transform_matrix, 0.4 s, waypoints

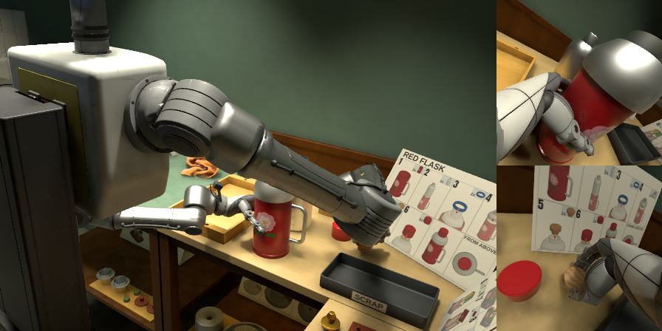R 727 -299 52, 16 17 -97, 71 -71 0, 45, tips 14 20 134, 27 81 136, 7 81 135, -11 46 60. L 549 -73 101, 19 -92 -34, -98 -20 0, 104, tips 9 12 132, 25 -110 134, 7 -110 135, -11 -109 131. Base. Camera -387 -760 752, 71 59 -38, 65 -76 3
right matrix: 0.688 0.707 0.164 0.727 0.686 -0.707 0.170 -0.299 0.236 -0.005 -0.972 0.052; gripper: 0.045; thumb: 0.014 0.020 0.134; index: 0.027 0.081 0.136; middle: 0.007 0.081 0.135; ring: -0.011 0.046 0.060
left matrix: 0.071 -0.979 0.190 0.549 -0.337 -0.203 -0.919 -0.073 0.939 0.001 -0.344 0.101; gripper: 0.104; thumb: 0.009 0.012 0.132; index: 0.025 -0.110 0.134; middle: 0.007 -0.110 0.135; ring: -0.011 -0.109 0.131
base: 0.000 0.000 0.000

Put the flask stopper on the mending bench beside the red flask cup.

right matrix: 0.686 0.707 0.170 0.728 0.687 -0.707 0.169 -0.298 0.239 0.001 -0.971 0.042; gripper: 0.030; thumb: 0.015 0.043 0.128; index: 0.025 0.068 0.133; middle: 0.007 0.070 0.132
left matrix: 0.067 -0.979 0.193 0.549 -0.337 -0.204 -0.919 -0.073 0.939 -0.004 -0.344 0.101; gripper: 0.091; thumb: 0.007 -0.029 0.133; index: 0.023 -0.072 0.137; middle: 0.005 -0.091 0.135; ring: -0.010 -0.100 0.132
